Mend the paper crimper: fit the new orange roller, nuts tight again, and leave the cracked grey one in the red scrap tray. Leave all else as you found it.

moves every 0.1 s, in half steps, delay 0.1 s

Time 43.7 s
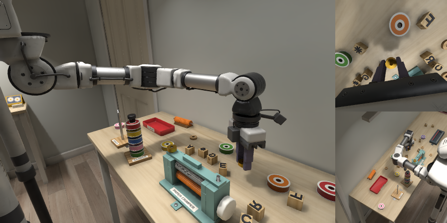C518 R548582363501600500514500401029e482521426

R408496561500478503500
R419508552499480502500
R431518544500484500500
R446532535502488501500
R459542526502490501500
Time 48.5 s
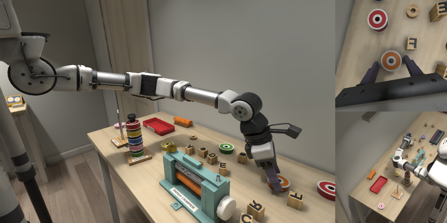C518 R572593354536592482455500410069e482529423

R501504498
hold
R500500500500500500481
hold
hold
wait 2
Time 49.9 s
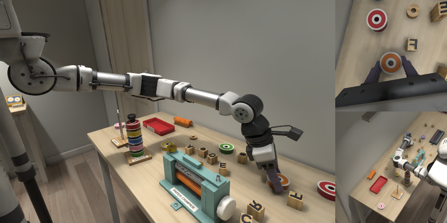C518 R572593353536591482456500410054e482529423

R452492488
R448498487
R455508488
R465516491
R481522494
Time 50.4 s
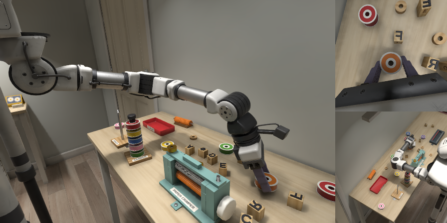C518 R562591351536591482456500410054e479528428

R493522496
R500514500
hold
hold
hold
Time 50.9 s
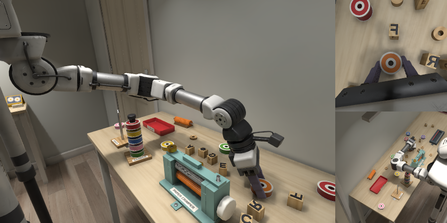C518 R559595350536591482455500411054e478530428

R500502500
R500504500
hold
hold
R500502500500500500512
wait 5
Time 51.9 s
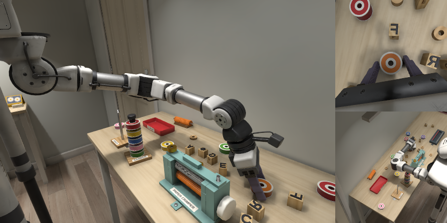C518 R559595350536591482455500411066e478530428

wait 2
R492478503501504498500
R482456508504510498483
R469436515515536497500
R454436516528564495500e492442530
R448440518535584496500e491438529
R443450517537592497500
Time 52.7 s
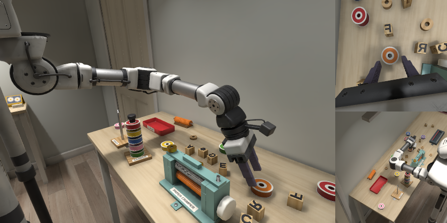C518 R553585353534592483436509423050e477522433

R445456519535594496500
R443464517534594497500
R443468517533594499500
R443472514530596502500
R443474514527596502500
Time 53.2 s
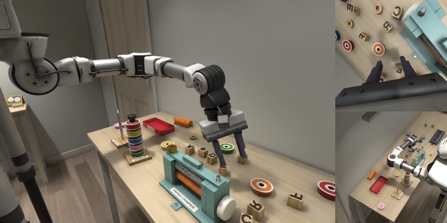C518 R539574357525596488403525497049e474508439

R444476516526596501500
R444476516523598501500e482476518
R443476514521598503500
R442476516520598504500
R442476516519598506500
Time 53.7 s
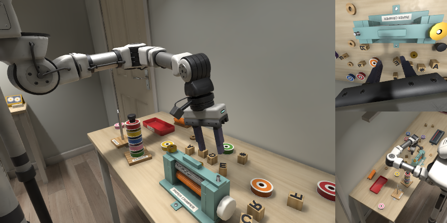C518 R525568361515599492435516574049e470500443

R440474517516598506500
R436474516515598507500
R429474518512598508500
R426478519511594509500
R435488518508578506500
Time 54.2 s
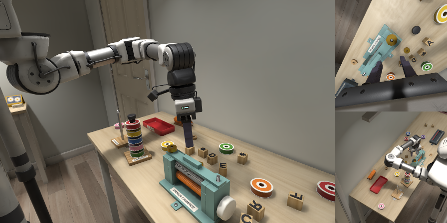C518 R509562365505600497512502599049e464494447

R451500514505556507500
R472508508502530504500
R490512502500512503500
hold
R500504500
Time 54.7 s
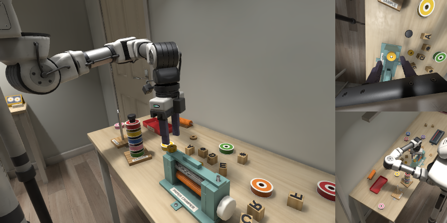C518 R499561368500600499552500585049e460494451

hold
hold
R502522501500500500490
R500542503
R499548502
R499536502
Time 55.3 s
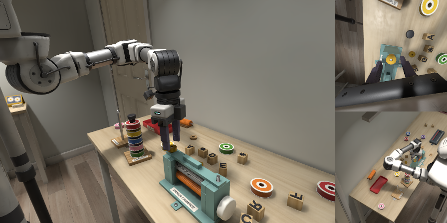C518 R499567369500600500552501585049e461496451

R500520500
R500508500
hold
R500500500501500498461
hold
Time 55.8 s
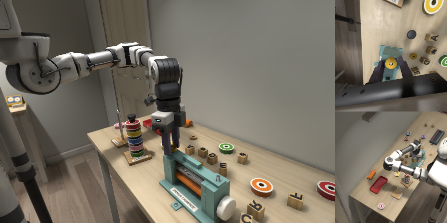C518 R499571369500600499552501585033e461499451

hold
hold
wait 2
R500500500500482500500
R500500500500460500500
R500500500499428502500e500504500
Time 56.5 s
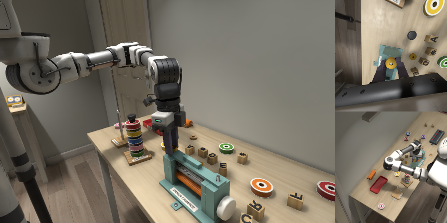C518 R499571369500600500546500589027e461498451

R500500500499402502500
R500500500499388502500
R500500500499384502500
R500500500499384502500
R500500500497384503500
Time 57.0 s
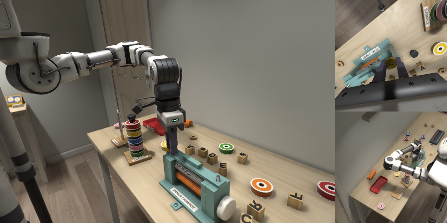C518 R499571369501600501462500593027e462498450

R500500500497384503500
R500500500499384502500
R500500500499384502500
R500500500499384502500e499500502
R500500500499384502500
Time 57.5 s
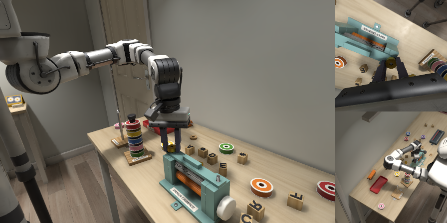C518 R499571369500600500402500519027e462496450

R500500500499384502500
R500500500499384502500
R500500500499384502500
R500500500499384502500
R500500500497384500500
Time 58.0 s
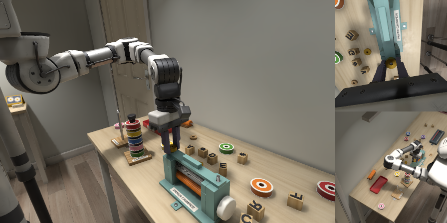C518 R498571369500600501431501428027e462494450

R501500498497384500500
R500500500497384500500
R500500500499384502500
R500500500499384502500
R500500500497384500500e498500499
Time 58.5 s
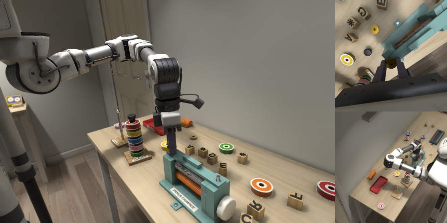C518 R498571369500600501523501403027e462492449

R500500500497384500500
R500500500497384500500
R500500500497386500500
R500500500497398500500
R500500500497416500500
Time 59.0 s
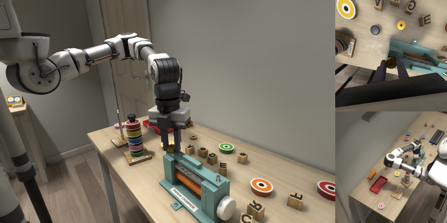C518 R499571369500600500594500465027e462490449

R500500500499442502500
R500500500500464500510
R500500500500482500500
R500500500500492500500
hold
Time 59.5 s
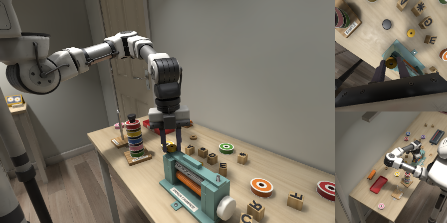C518 R499570369500600500600500503037e462489448

hold
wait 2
R500500500500544500500
R500500500500590500500
R500500500500614500500
R500500500500616500500
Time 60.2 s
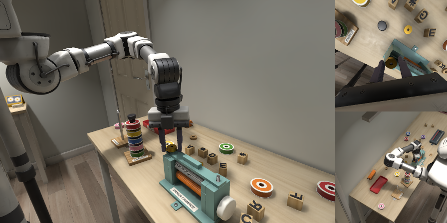C518 R499570369500600500597500475037e462489449

R500500500500616500500
R500500500501616498500
R500500500500616497500e499516504
R500500500498616499500
R500500500500616500500
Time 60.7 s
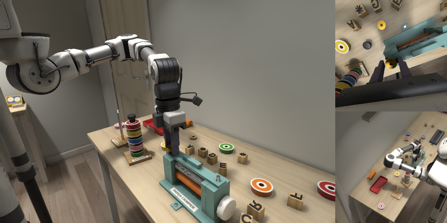C518 R499570369500600500532500405037e462492449

R500500500501618498500
R500500500501618498500
R500500500500616500500
R500500500500616500500
R500500500500616500500
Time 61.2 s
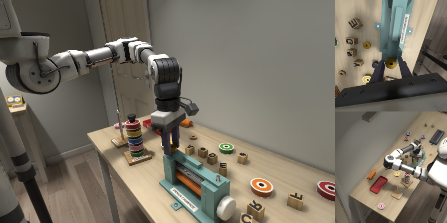C518 R498570369500600500437500422037e462494450

R500500500501616498500e500514503
R500500500500616497500
R500500500500616500500
R500500500500616500500
R500500500500616500500
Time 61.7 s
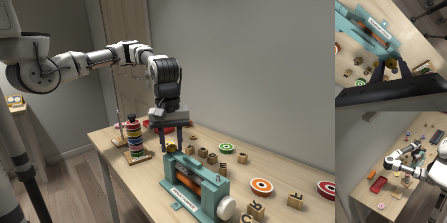C518 R498570369500600500401500511037e461497451

R500500500501618498500
R500500500501618498500
R500500500501616498500
R500500500500616500500
R500500500500616500500e500510500
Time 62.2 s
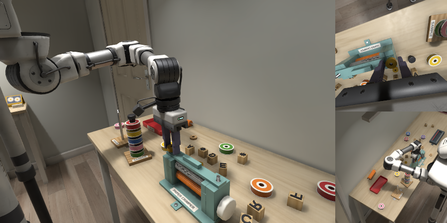C518 R499570369500600500455500590037e461497451

R500500500500616500500
R500500500501616498500
R500498500501616498500
R500500500501608498463
R500500500500564500500
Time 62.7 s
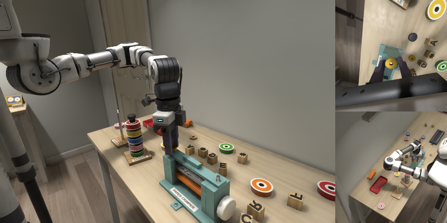C518 R498570369500600500551500586037e461499451

R500500500500510500500
R500500500500450500500
R500500500500412500500
R500500500499390502500e500502500
R500500500499386502500
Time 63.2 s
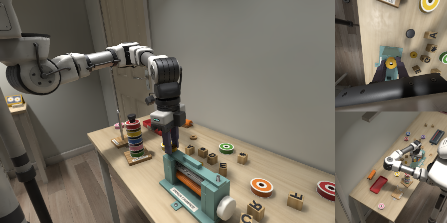C518 R498570369500600500549500587027e461498451

R500500500499384502500
R500500500499386502500
R500500500499386502500
R500500500499386502500
R500500500497384500500
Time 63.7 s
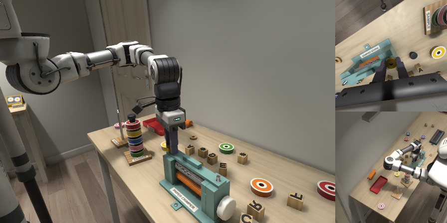C518 R498570369500600501455500589027e462497450

R500500500497384500500
R500500500497384500500
R500500500499386502500e500502500
R500500500499386502500
R500500500499386502500
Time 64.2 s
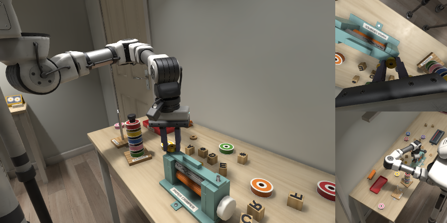C518 R499570369500600500401500512027e462496450

R500500500499386502500
R500500500499386502500
R500500500499384502500
R500500500497384500500
R500500500497386500500
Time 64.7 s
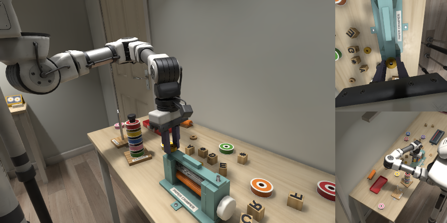C518 R499570369500600501435501424027e462494450

R500500500497386500500
R500500500499386502500
R500500500497384500500
R500500500497384500500e496502505
R500500500497386500500
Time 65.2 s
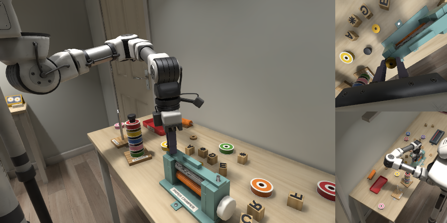C518 R499570369500600501528501404027e462491449

R500500500497386500500
R500500500497388500500
R500500500497400500500
R500500500497416500500
R500500500499440502500
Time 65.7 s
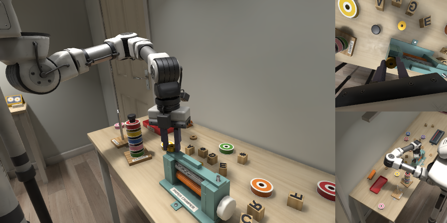C518 R499570369500600500594500466027e462490449

R500500500500462500510
R500500500500482500500
hold
hold
hold
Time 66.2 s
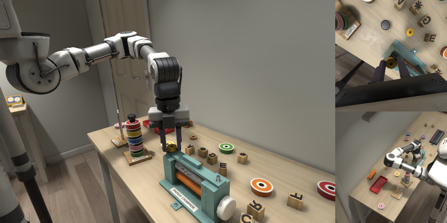C518 R499570369500600500600500497037e461489449

hold
hold
R501500498500544500500
R500500500500588500500
R500500500500614500500
R500500500500616500500
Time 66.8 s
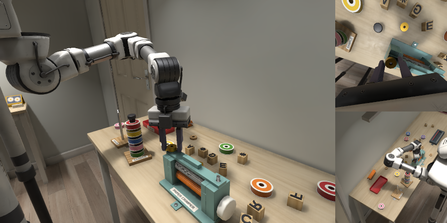C518 R499570369500600500592500460037e462490449

R500500500500616500500
R500500500500616497500
R500500500500616497500
R500500500500616500500
R500500500500616500500
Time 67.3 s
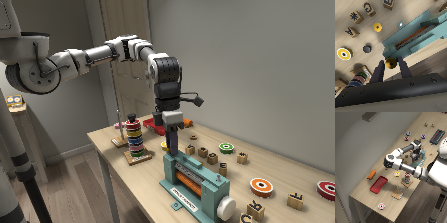C518 R499570369500600500516500401037e461492450

R500500500500616500500e500516503
R500500500501616498500
R500500500501616498500
R500500500501618498500
R500500500500616500500
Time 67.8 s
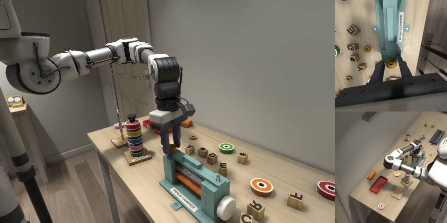C518 R499570369500600500426500433037e462494450

R500500500500616500500
R500500500500616500500
R500500500500616500500
R500500500500616500500
R500500500498616499500
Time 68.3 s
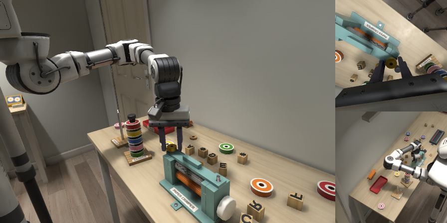C518 R499570369500600500403500526037e462496450

R500500500500616497500e499514502
R500500500501616498500
R500500500501616498500
R500500500500616500500
R500500500500616500500
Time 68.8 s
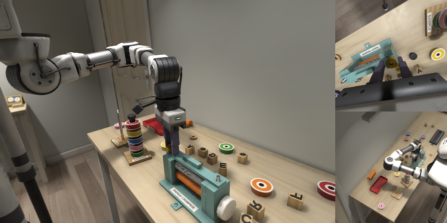C518 R499570369500600500469500595037e461498451

R500500500501618498500
R500500500501618498500
R500500500501616498500
R500500500500606500463
R500500500500564500500
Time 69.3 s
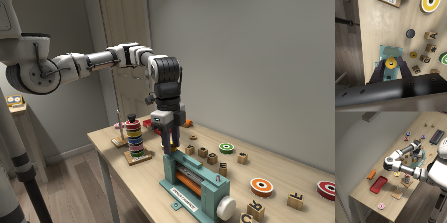C518 R499570369500600500563500577037e461499451

R500500500500510500500
R500500500500450500500
R500500500500410500500e501502498
R500500500500388500500
R500500500499384502500
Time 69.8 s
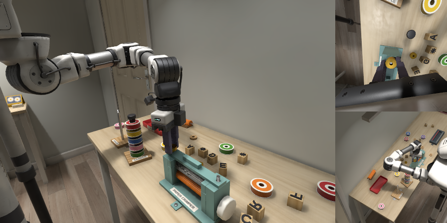C518 R499570369500600500545500589027e461499451

R500500500499384502500
R500500500499384502500
R500500500499384502500
R500500500499384502500
R500500500499384502500
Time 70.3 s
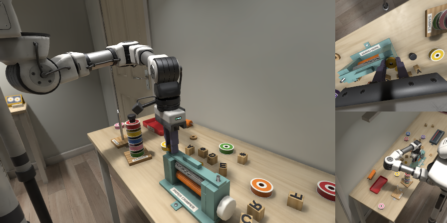C518 R499570369500600500449500586027e461498451

R500500500499384502500
R500500500499384502500
R500500500497384500500
R500500500497384500500e496504505
R500500500497384500500
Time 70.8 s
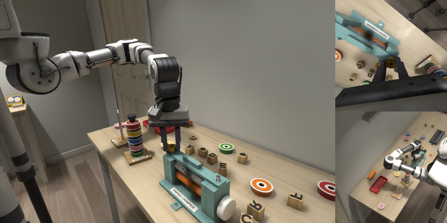C518 R499570369500600501400500505027e462495450

R501500498497384500500
R501500498499384502500
R501500498499384502500
R500500500497384500500
R500500500497384500500
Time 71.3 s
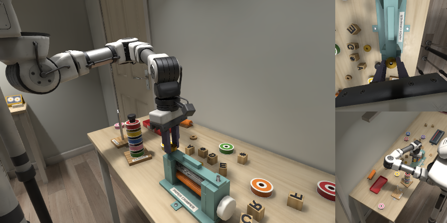C518 R498570369500600501442501419027e462495450

R500500500499384502500
R501500498499384502500
R501500498497384500500
R501500498497384500500
R500500500497384500500
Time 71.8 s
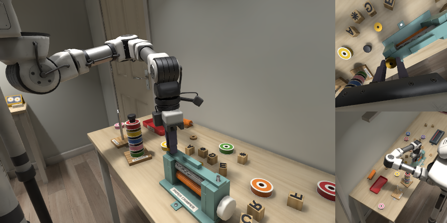C518 R498570369500600501537501407027e462492449

R500500500497384500500
R500500500497386500500
R500500500497400500500
R500500500497416500500
R500500500499440502500
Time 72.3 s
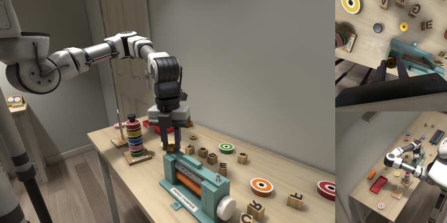C518 R499570369500600500596500474027e462489449

R500500500500462500510
R500500500500482500500
hold
hold
hold
hold
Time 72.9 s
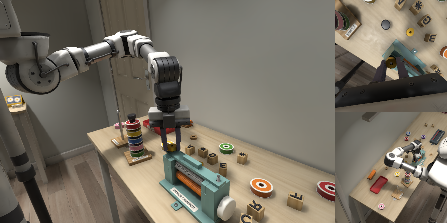C518 R499570369500600500600500498027e462488448

hold
hold
hold
hold
R500500500500544500500
R500500500500588500500
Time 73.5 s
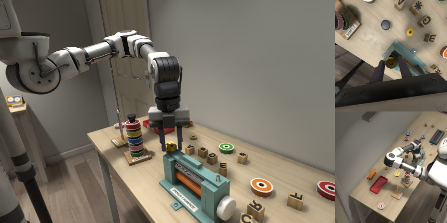C518 R499570369500600500600500496037e462488448

R500500500498614499500
R500500500498614499500
R500500500501616498500e499518507
R500500500501616498500
R500500500501616498500
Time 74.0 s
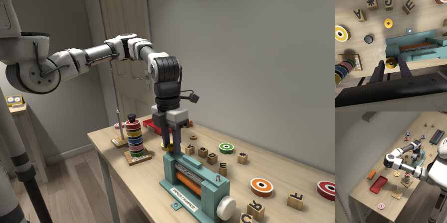C518 R499570369500600500554500416037e461491449

R500500500500616500500
R500500500500616500500
R500500500500616500500
R500500500501616498500
R500500500500616497500
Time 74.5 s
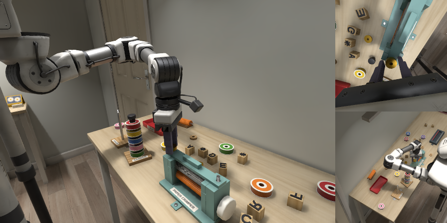C518 R498570369500600500459500409037e461493450

R500500500498616499500
R500500500500616500500e499516504
R500500500501616498500
R500500500501616498500
R500500500501616498500
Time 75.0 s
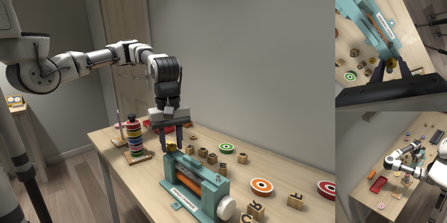C518 R499570369500600500401500485037e461496451

R500500500500616500500
R500500500500616500500
R500500500500614500500
R500500500501614498500
R500500500501616498500
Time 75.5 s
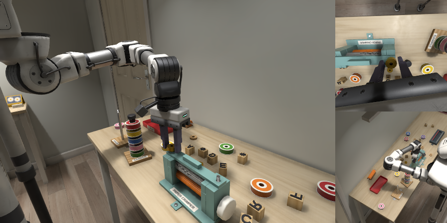C518 R498570369500600500433500575037e461497451

R500500500501616498500
R500500500500616500500e499514504
R500500500500616500500
R500500500501616498500
R502500501501616498500
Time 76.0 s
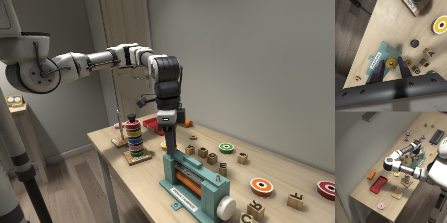C518 R498570369500600500526500596037e461499451

R500500500501608498463
R500500500500564500500
R500500500500510500500
R500500500500450500500
R500500500500410500500
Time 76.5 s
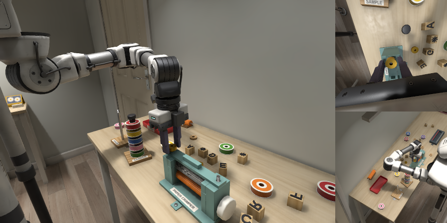C518 R499570369500600500571500570033e461499451

R500500500499388502500
R500500500499384502500
R500500500499384502500
R500500500499386502500e499502502
R500500500499384502500
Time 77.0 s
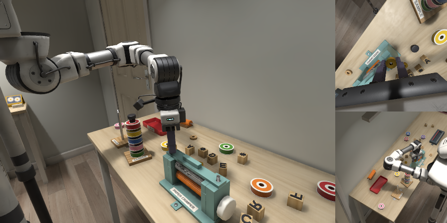C518 R499570369500600500485500599027e461498451

R500500500499384502500
R500500500499384502500
R500500500497386500500
R500500500497384500500
R500500500497384500500
